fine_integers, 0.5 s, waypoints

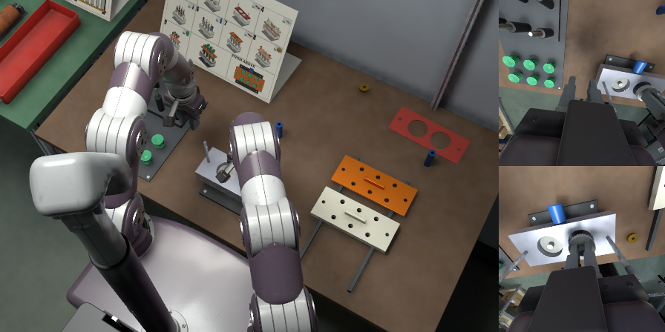R 414 110 116, 0 -1 -100, 0 -100 1, 12. L 452 317 173, 0 0 -100, 1 -100 0, 25. Base. Camera -181 -307 1573, 38 26 -89, 52 -85 -3
41448,11047,11649,31346,34,-63,1237,45156,31667,17264,31397,165,-36,2537,0,0,0

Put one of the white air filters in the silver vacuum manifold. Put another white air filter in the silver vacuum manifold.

41610,11194,10409,31429,32,66,0,45166,31655,17265,31393,165,-41,2537,9,-16,0
